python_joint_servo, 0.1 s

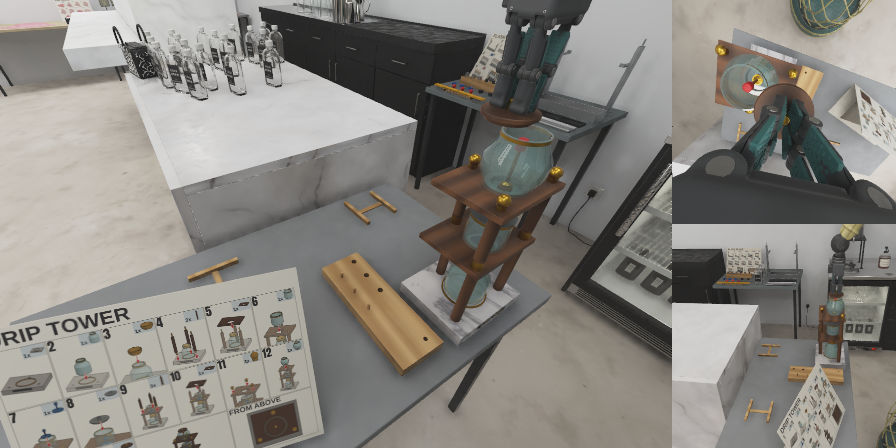R joints 167 6 -24 133 -1 -32 3, 485 -413 1250, 1 -1 -100, 45 90 0, 7. Torso joints 823. Camera 480 78 1382, 39 -67 -64, -87 -50 0
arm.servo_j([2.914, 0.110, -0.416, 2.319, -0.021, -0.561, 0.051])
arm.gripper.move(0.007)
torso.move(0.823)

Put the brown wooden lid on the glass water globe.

arm.servo_j([2.931, 0.143, -0.498, 2.320, -0.068, -0.561, 0.004])
arm.gripper.move(0.000)
